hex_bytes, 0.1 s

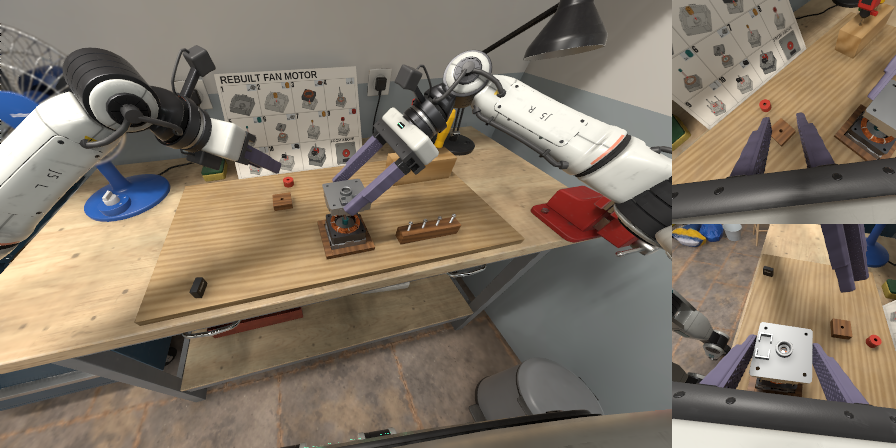R 19 277 353, -69 70 -17, -24 0 97, 82. L -151 256 427, 31 71 63, 90 0 -44, 38. Base. Camera 1327, 0 72 69, 100 0 0

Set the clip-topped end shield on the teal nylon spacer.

7F480180D80080080070D800800800800800800B34800800800
